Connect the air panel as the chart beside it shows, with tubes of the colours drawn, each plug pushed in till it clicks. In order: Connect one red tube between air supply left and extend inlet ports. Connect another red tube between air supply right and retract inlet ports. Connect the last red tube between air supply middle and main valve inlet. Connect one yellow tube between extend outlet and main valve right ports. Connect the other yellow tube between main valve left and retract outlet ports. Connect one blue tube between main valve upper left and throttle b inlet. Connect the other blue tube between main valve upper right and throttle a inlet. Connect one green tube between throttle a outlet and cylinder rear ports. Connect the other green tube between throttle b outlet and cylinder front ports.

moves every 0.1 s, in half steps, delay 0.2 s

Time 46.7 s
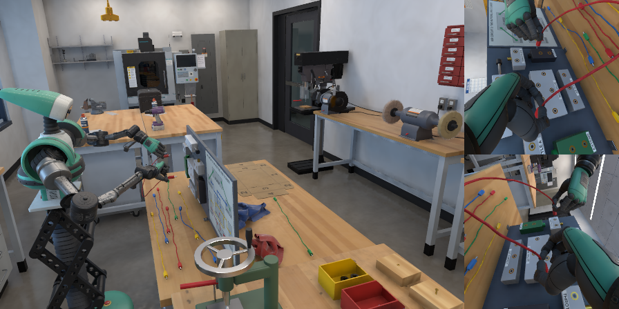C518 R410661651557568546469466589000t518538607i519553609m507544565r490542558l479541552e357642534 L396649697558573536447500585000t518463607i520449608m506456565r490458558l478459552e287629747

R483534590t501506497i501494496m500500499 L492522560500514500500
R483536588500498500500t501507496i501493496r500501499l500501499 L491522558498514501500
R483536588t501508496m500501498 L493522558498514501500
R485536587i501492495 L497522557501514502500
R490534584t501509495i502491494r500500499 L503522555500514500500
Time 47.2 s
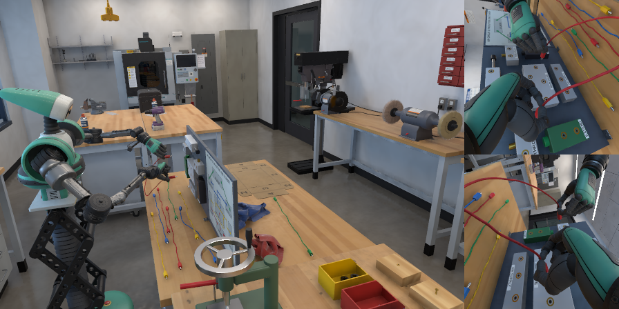C518 R407670673556569546469466589000t518538607i519552608m507544564r490543557l478541552e360652554 L394655712561574528458500591000t518463607i520449608m506456565r490458558l478459552e278625749

R509532570 L518522549500510500500
R529526554i502491495 L533522543500508500500
R543518534 L541518528
R542512517 L540512518
R526506505 L525504508
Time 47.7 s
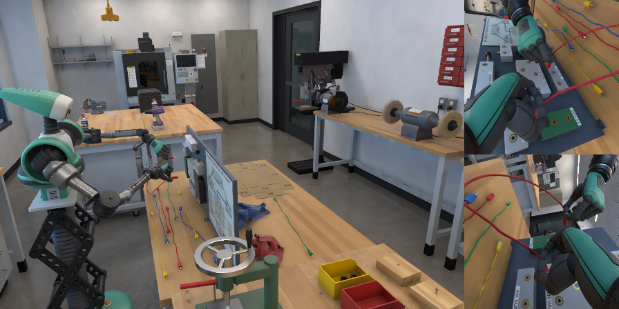C518 R409678691556569546469466589000t518538607i519552608m507545563r490543556l478542551e362653571 L399660725564574523466501594000t518463607i520449608m506456565r490458558l478459552e281628748

R509500502t500507497i501494496l500500499 L509500502
Rt500505498i501495498
R500496500499500498500m500500501l500500501
Ri501495497r500500501l501499501
Rm500499502l501499502
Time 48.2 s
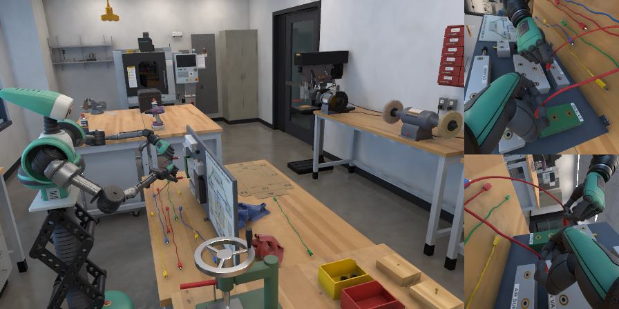C518 R413679693556569546469466589000t518538607i519552609m507545563r490543556l478542551e364651572 L403661726564574523466500594000t518463607i520449608m506456565r490458558l478459552e284629747

R499502498
R499502496 L501500498
R499500496r500500501
hold
hold
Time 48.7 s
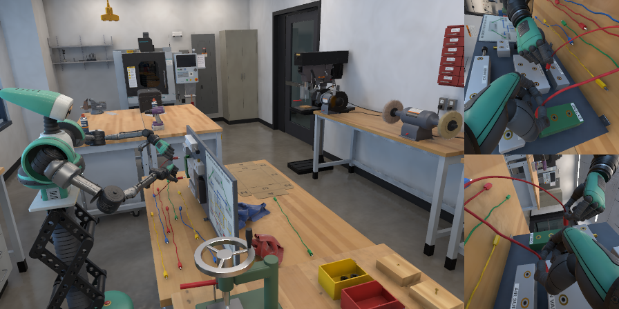C518 R414680692556568546468466589000t518538607i519553609m507544565r490543557l479541553e364651572 L403662726564574523466500594000t518463607i520449608m506456565r490458558l478459552e284629747

hold
hold
hold
hold
hold
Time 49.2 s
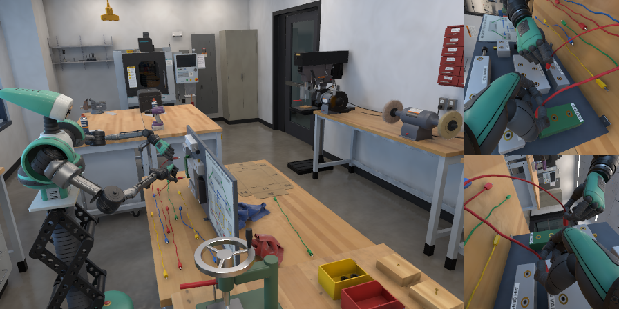C518 R414679692556568546468466589000t518538607i519553609m507544565r490543558l479541553e364651572 L403662726564574523466500594000t518463607i520449608m506456565r490458558l478459552e284629747

hold
hold
hold
R504512505 L503522503
R505524511501498502500 L507546504500502500500
R508534514 L510564506
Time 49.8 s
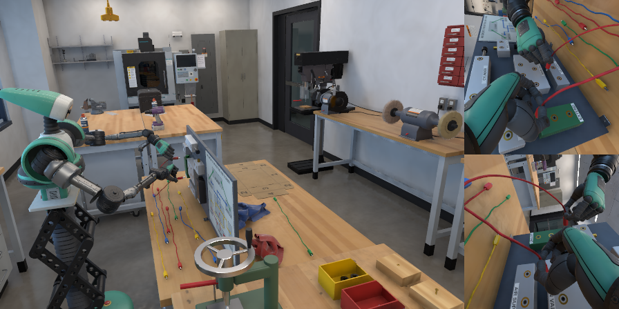C518 R414680693556568546468466589000t518538607i519553609m507544565r490543558l479541553e364651572 L403663726564574523466500594000t518463607i520449608m506456565r490458558l478459552e284630747

R508534514499498502500 L512566505
R508536514 L510568506501500502500
R506534515499498502500 L509564504
R508528512 L507556504e512516490
R507522510 L507544504
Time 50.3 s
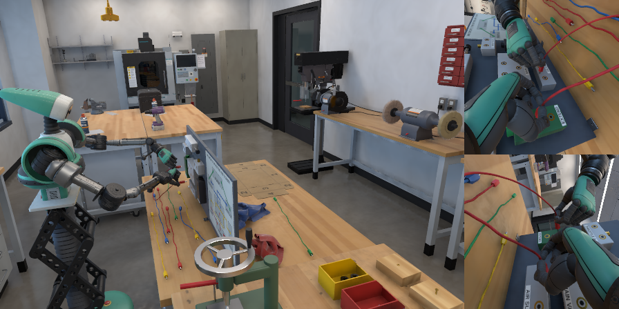C518 R416690697554570547467466588000t518538607i519553609m507544565r490543558l479541553e364650578 L406681727563574522467500594000t518463607i520449608m506456565r490458558l478459552e287636744

R508514506 L509524504500500500500
R507506504 L511510501
R512500505 L514502505
R514500505 L514500505
R516500506 L516498506
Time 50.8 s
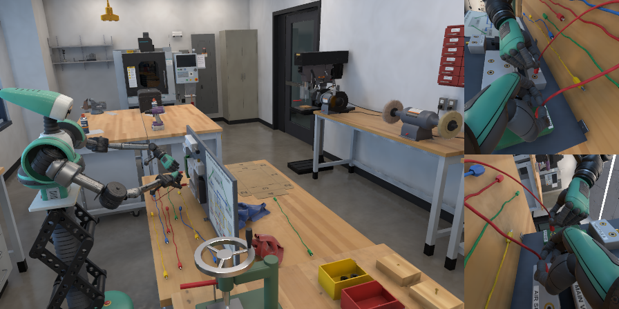C518 R418692698554570547467466588000t518538607i519553609m507544565r490543558l479541553e363651582 L408686728563574522467500594000t518463607i520449608m506456565r490458558l478459552e290638742

R516500504 L514498506
R511498503 L511498503
R510498499500500500500i501494497r499500499 L509498502t500495498i501505497
R508500500t500506497m500501499l500501499 Lt500494498m500500499r500499499
Rt501507496i502493496r500500498 Lt500493497i501506496m500499499l500500499
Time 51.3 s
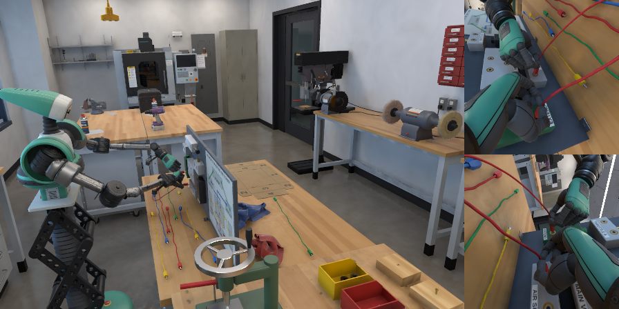C518 R419692699553570547467466588000t518538607i519553608m507544565r490543558l479541553e363651585 L410685729563574522467500594000t518464606i520449608m506456565r490458558l478459552e292639741

Rt501508496i502492496m500501498l500501499 Li500507496m500499498r500499498
Rt501510495i502491494 Lt500491496i500508495
R509500502t501514492i501487491 L509500504t500488493i499511493
R513502503t501515492i501486491 L512502505t500486493
R519504503 L516502506i502512492
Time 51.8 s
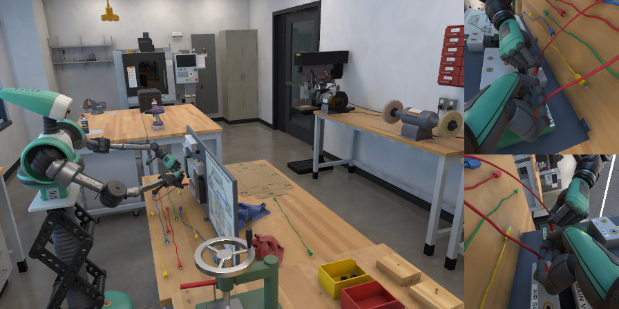C518 R420692699553570547467466588000t518539606i519552608m507545563r490543556l478542552e363651585 L411686729563574522467500594000t519462605i521450607m506455563r490457556l478459551e292639741

R524504504l500500499 L521504509
R524504504 L523504508i502513491
R526502503 L525502510
R530504504 L528500511
R533504505 L530502512
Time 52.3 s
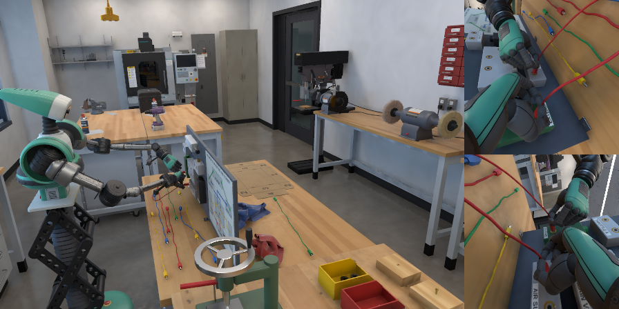C518 R421693700553570548467466588000t518539605i519552607m507545563r490543556l478542551e362651588 L412686729563574522467500594000t518462605i520450607m506455563r490457556l478459551e295640740

R535504505 L533502514
R537504506 L535504513
R537504506 L535504515
hold
R530500504 L522504513i502512493
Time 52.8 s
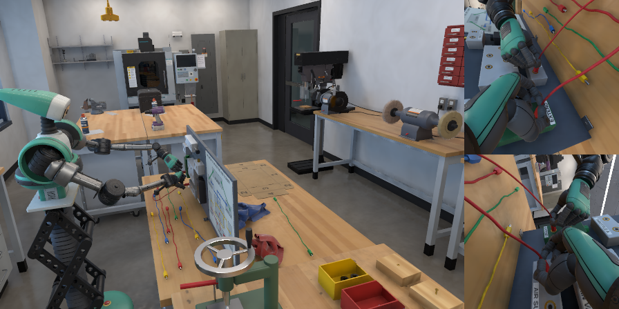C518 R422693700553570548466465588000t519539604i519552606m507545563r490543556l478542551e361651590 L413686730563574522467500594000t519462604i520450606m506455563r490457556l478459551e297640739

R521498502 L515502508
R512496499 L505500505
R503494497 L498498499
R499494496 L495496497
R498494499 L493496498i503513491
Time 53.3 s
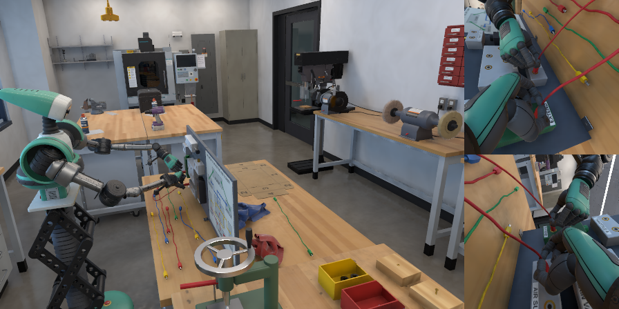C518 R421693700553570547467466588000t519539605i519552607m507545563r490543556l478542551e362651587 L413686729563574523467500594000t518462606i520450607m506455563r490457556l478459551e294640740

R498496499 Lt501489494i502511493
L495498497t500493496i501507495l500499499
Rt501513493i503487492r499501499 Lt501492496i502508495
Rt501509495i502490494 Lt500490495i501510494
Rt500507497i501493496 Lt501489494i501511493l501500500
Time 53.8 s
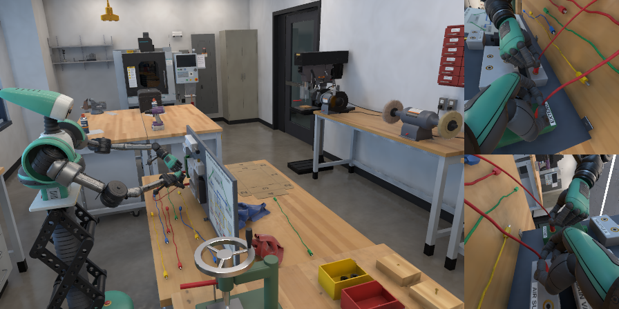C518 R421692699553570547467466588000t518539606i519552608m507545563r490543556l478542551e363651585 L412686729563574523467500594000t518462606i521450608m506455563r490457556l478458551e293639741

Lt502487493i503512491
Lt502485491i503514489
R496496499
hold
hold
hold
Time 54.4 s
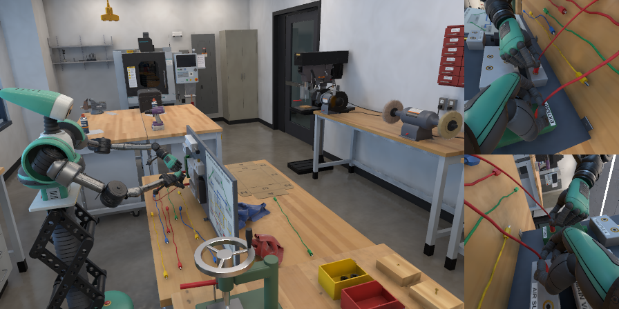C518 R421692699553570547467466588000t518539607i519552608m507545563r489543555l478542551e363651585 L412686729563574522467500594000t517462607i519450609m506455563r490457556l478458551e293639741

R502500501t501508496i502492495 L496500499t503483489i504516487
R509500504t501509495i502491494 Lt503481487i504518485
R514500505 L498500499
R518500503t500511494i500489493 L500502500
R524500504t501513494i502488493
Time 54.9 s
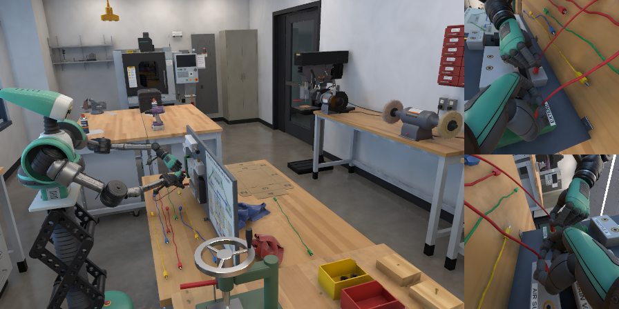C518 R421693700553570548467466588000t519539606i520552607m507545563r489543555l478542551e362651587 L412686729563574523467500594000t517462607i519450609m506455563r490457556l478458551e293639740

R528500505t501514493i502486492 L502504499
R533498505t501516492i502485491
R535498505t501517491i503484490 L502504501
R537498504t501518491i503484490
R539496506 L504506501
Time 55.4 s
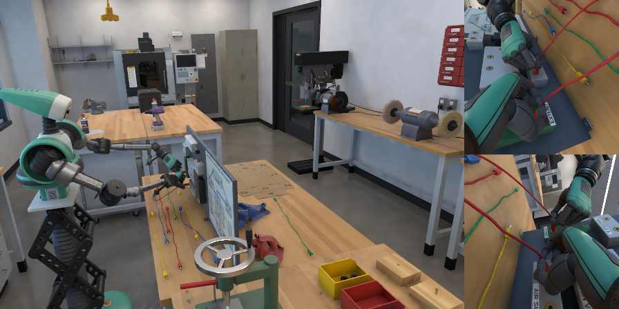C518 R422693700552570548466465588000t519539603i520551605m507545563r489543555l478542551e361651590 L412686729564574523467500594000t517462607i519450609m506455563r490457556l478458551e294640740

hold
Ri503484491
R523496502i503484492 L501504502
R515494500
R504494499e512492484 L498502501
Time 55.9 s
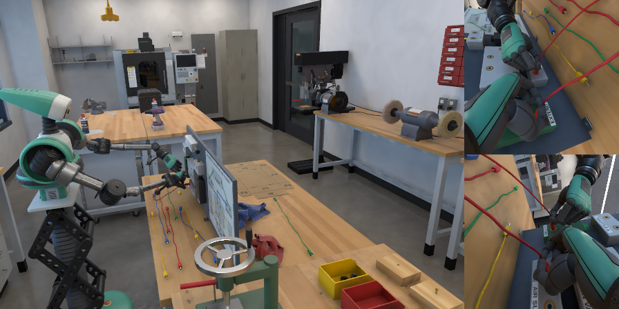C518 R423693700553570548466465588000t519539603i520551605m507545563r489543555l478542551e361651590 L412686729564574523467500594000t517462607i519450608m506455563r490457556l478458551e294640740

R495494497 L496500499
R493494498i504484489 Lt503482489i504517487
R491496498 Lt503481488i504517486
Rt502517490i504484489 L496498499t503482489
Rt501512494i503488493m500500499 Lt502487492i503513490m500500499r499499499
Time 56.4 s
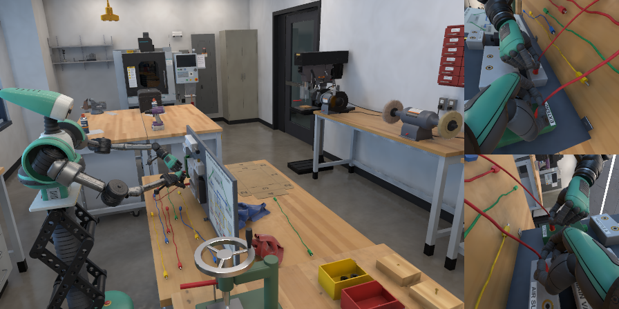C518 R422692700554570547467466588000t518539606i519552608m507545563r489543555l478542551e363650586 L412686729563574522467500594000t517462607i519450608m506455563r490457556l478458551e293639741

Rt501512493 Lt501489494i502511492
Rt501514492i503486491 Lt502487493i503512491
Rt502516490i504485489 Lt502486491i503514489
R496498499t501514491i503487490m500500502r500500501l500500501 Lt502487492i503511491m500500501r500501501l500501501
R498498499t500506495i501496495r500498504l501498504 L498498499t501495496i501502495m500502504l501502503
R498498501t499496499i499507499m500497507r501498508l501498506 L499498498t500504499i499491499m500503507r500502505l501502506
R498498501t500492501i499511500m499498510r500498508 L500498500t500507501i498488500m500501511r500502506
R494486493t499491501i498511500 L495488497t500508501i498488501l500501504
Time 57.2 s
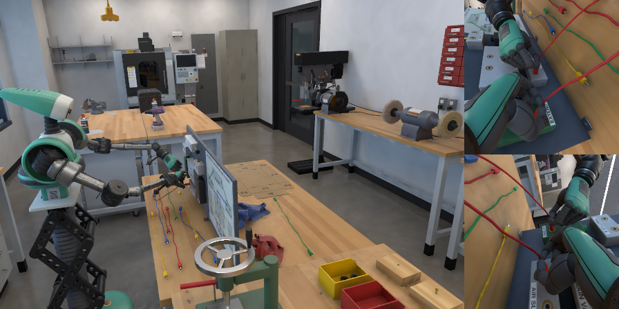C518 R422692700553570547467466588000t518539606i519553608m507545564r490542558l478541553e363650586 L412686729563574522467500594000t517462606i519449608m507456564r490457557l478459552e293639741

R488466480t500493501i499506501r500499503l500500502 L488472495i499493500m500498504
R476460467500504500500t500498500m500500502r500500502e518488439 L485464490500498500500t500502500i500498500m500499502r500500502l500500502
R461470457499508502500i500499500m500501501l500500502e502508431 L487468483500496500500i500501500r500500502
R449482452497514505500t500501500r500500501e477536434 L487474477498492501500t500499500r500500502l501500502
R436486441497520505500t500501500e447564436 L488482466498484501500r500500502e485482513
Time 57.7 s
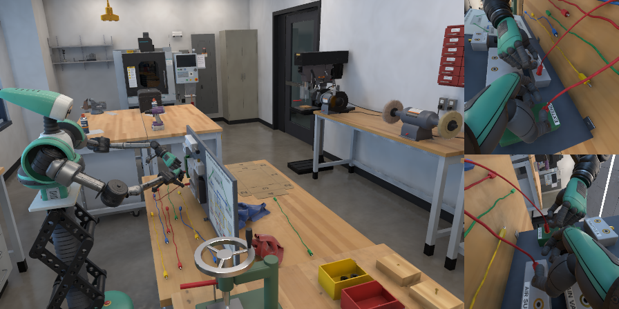C518 R419686696554570546469466589008t518530607i518564608m506543573r490540566l478540558e365649576 L410681728563574523466500594008t517469607i518436608m507456574r490459563l478461558e291637743

R424488430497528505500m500500501l501499501e422580436 L491490453500474500500
R420490420495532505500e406580439 L492494440499470498500
R421492416495534505500 L493496436498468499500r500501501
R431494409495536505500 L493496436498468499500
R444498403495536505500 L495496437498468499500
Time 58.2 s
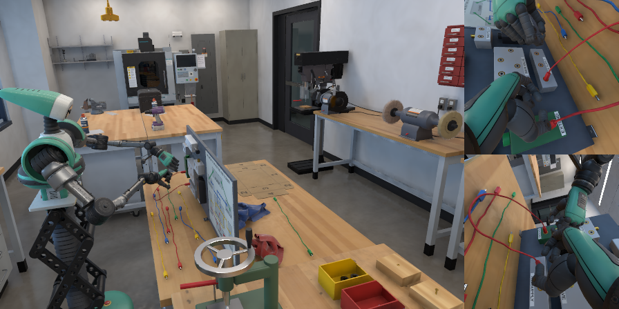C518 R401684679559574532489468594007t518531607i518563608m506543574r490540566l479539559e347666561 L407678718558575533450500587007t517469607i518437608m507456574r490459565l479461559e288635744

R471504396493536506500 L495496437498466499500
R497510393491536507500 L494496440498466499500
R524514392493536506500 L494496440498466499500
R539516394493534506500 L496496439498468499500
R545518394493532506500 L495498437498468499500
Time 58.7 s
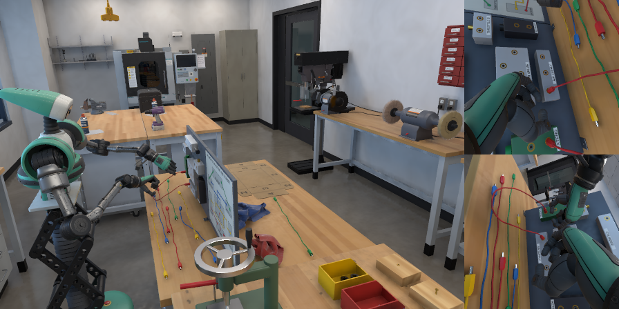C518 R392684653562578510520472594007t518531607i518563608m506543574r490540566l479539559e329671547 L405677702547575546428502570007t517468607i518437608m507456574r490460566l479461559e293645737

R548518395493532506500 L493498438499468498500
R548518395493532506500 L493498438499468498500
R548518395493532506500 L493496438498468499500
R548516395493532506500 L494498440498468501500
R548516395495532505500 L495500443498468501500
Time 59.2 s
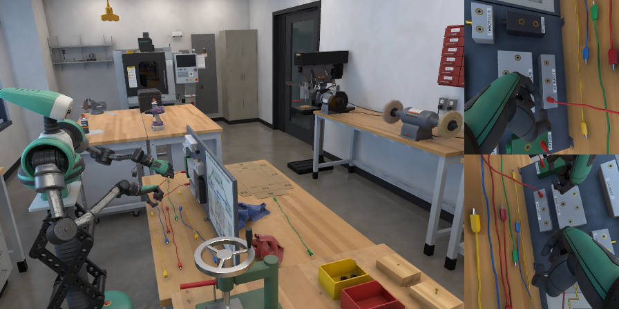C518 R403688625558581490546478586007t518531607i518563608m506543574r490540566l479539559e323668536 L403677687534576556412504547007t517468607i518437608m507456574r490460566l479461559e303655724

R547516394495532505500 L496504449498468501500
R546516396493532506500 L495508454498468499500
R546514396493532506500 L497516459498468501500
R548516395493532504500 L498524463500468500500
R548514395495532504500 L498534471500468500500e523508450
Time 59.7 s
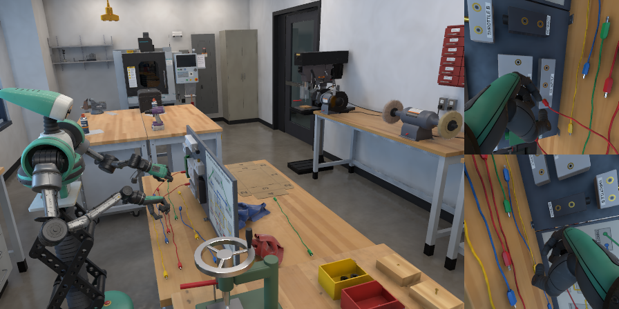C518 R414692598548583472569484571007t518531607i518563608m506543574r490540566l479539560e321664529 L400678674517577561402505521007t517468607i518437608m507456574r490460566l479461559e313660708

R548516395495532505500 L498544478498470499500
R548516395495532505500 L501550489498470499500
R548514395493532506500 L502556493498470501500
R546516398493530504500 L505556495498470501500
R545520400495528504500 L506556492498472499500
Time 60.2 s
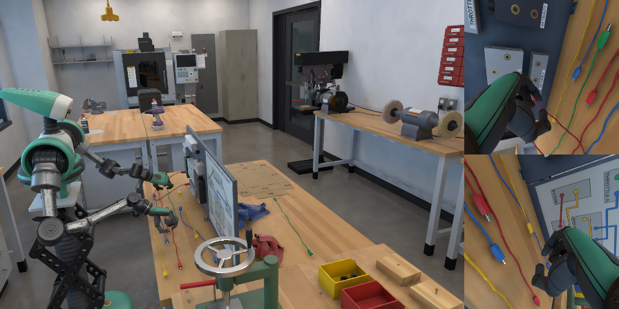C518 R425696570535583457586490550007t518531607i518563608m506543574r490540566l479539560e322662527 L400688668500578563400505494007t517468607i518437608m507456574r490460566l479461559e317663696

R538528406497522503500 L509556487499476498500
R532534412497516503500e510488491 L509558479500480500500
R525532427498510501500 L508550477498486501500e518490462
R518528445498506501500 L507538479498490499500e521486478
R510516468 L505520488499494498500e516488491
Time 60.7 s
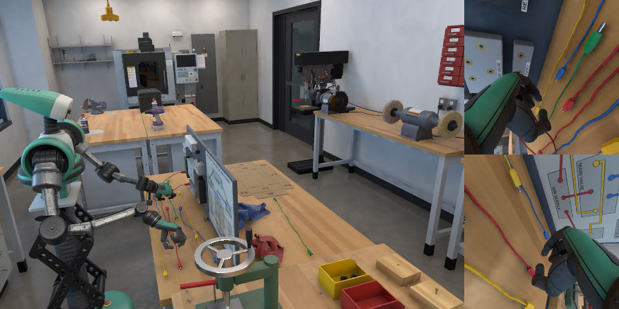C518 R434703546522583448595495532007t518531607i518563608m506543574r490540566l479539560e325660526 L401702665486578561404505472007t517468607i518437608m507456574r490460566l479461559e320663684

L503508495
hold
hold
hold
hold
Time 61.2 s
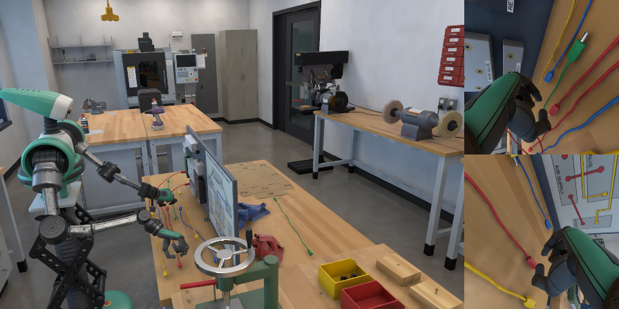C518 R436705540521582447595495530007t518531607i518563608m506543574r490540566l479539560e325659525 L402706663485579560405505469007t517468607i518437608m507456574r490460566l479461559e322661682

R500500500
R502502501
hold
hold
hold
R500510506500504500500 L499514496500504500500e502498506
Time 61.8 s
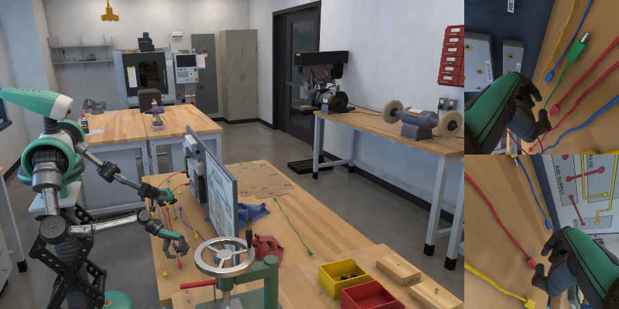C518 R436706540521582447595495530007t518531607i518563608m506543574r490540566l479539560e326660526 L402706663485579560405505469007t517468607i518437608m507456574r490460566l479461559e322661682

R501522510500508500500 L496530493500508500500e503496510
R500530508 L496536495e504494507
R501528504t500502500i500497500 L499530498t500498500i500503500e505494503
R498526501t500504500i501495500 L499526498t501495500i501505500e504496499
R499522502t500504500 L499522498i501505500e504498499
R500514500t500503500i501495500 Lt500497500i501505500e502498499
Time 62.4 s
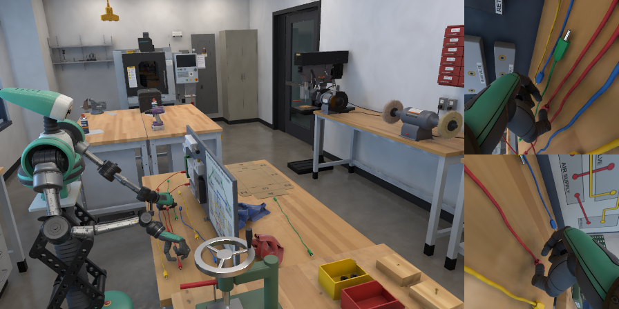C518 R436712542519582447596495527006t518532607i518562608m506543574r490540566l479539560e326663530 L401713662487578561404505472005t517468607i518438608m507456574r490460566l479461559e323660683

Rt500502500i500495500 Li500505500
Ri500495500 L501504502i500505500
Rt500502500i500495500 Lt501498500i501505500
Rt501503500i501495500 Lt501497500i501505500
Ri501495499 Lt501502500i501505499
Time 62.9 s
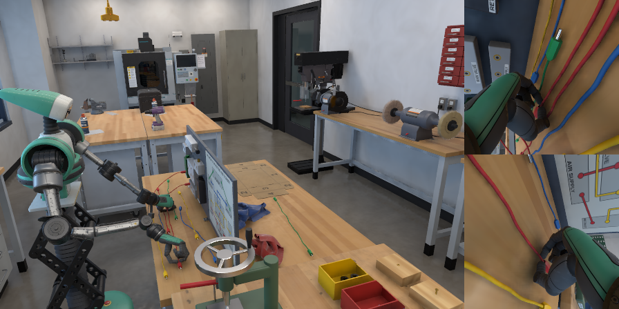C518 R436713542519582447596495527000t517536606i519555608m506543574r490540566l479539560e326663530 L401715662487579560404506472000t517464607i519445608m507456574r490460566l479461559e323659683

Rt500504500i501495499 Li500505498
Rt500504500i501495499 Li500505498
Rt500505500 Lt500499499i500501499
R498504499t500502498i500497498 Lt501495498i501503498m500500499r500500499l500500499
R498496499t501506496i501494496m500500498r500500498l500500498 L498496499t501492497i501506497m500500497r500500497l500500497
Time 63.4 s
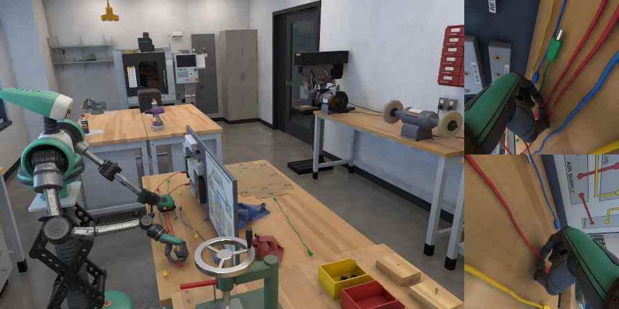C518 R437713542520582447596495527000t518538608i520553609m506543574r490540566l479539560e326663530 L402715662487579560404506472000t517465606i519449608m507456574r490460566l479461559e323659683

R499486498t501509494i501491494m500500497r500500497 L498484499t501491496i501507496e505492511
R500474500m500500497l501500497 L499472498t500493497i501506497m500500497r500500497e508488514
R499466502t500507497i500493497m500500497r500500497l501501497 L501466498t500495498i501504498m500500497r500500497l501499498
R496458507t500505498i497496498m500500497r500500497 L500458494t500496499i501503499m500500497l501499498
R496452507m500500497r500500497l500500498 L502454491m500500497r500500497l501499498
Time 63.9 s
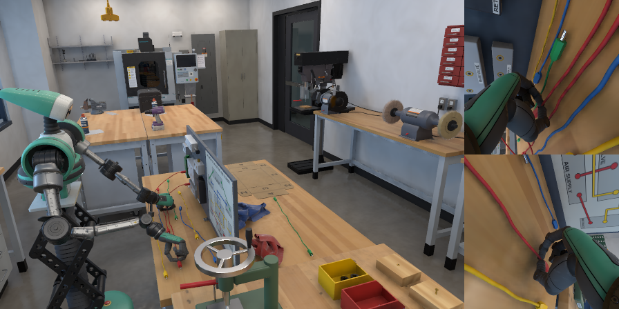C518 R436710542519582447596495527000t518539606i523551607m506544571r490540564l479539557e326662529 L401711661487579560404505472000t518463606i519449607m507456571r490460562l478461557e324658685

R499466504m500500497r500500497l500500498 L500466494i500504498m500500497r500499498l500500498
R501486502m500500497 Lt500496498m500500497r500499498
Rr500501498l500501499 Ll500499499
Rm500501498l500501499 Lr500499499
hold
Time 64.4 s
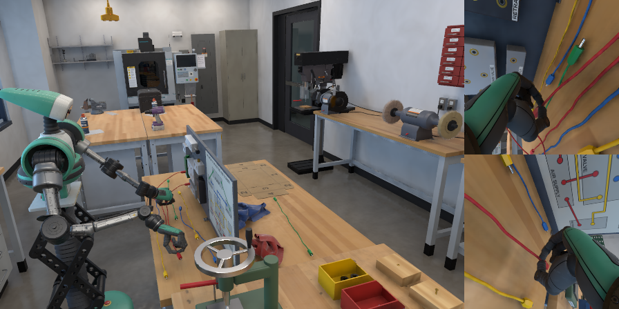C518 R436703543519582447596495527000t517539607i519552608m506544567r490540560l479540554e326661527 L401704660487579560404505472000t518463607i519449608m507456566r490459559l479460553e325657686

Rr500501499 Lr500499499
hold
hold
R493488519499492498500 L501486498498510499500
R484474540499482498500 L500472494495520497500
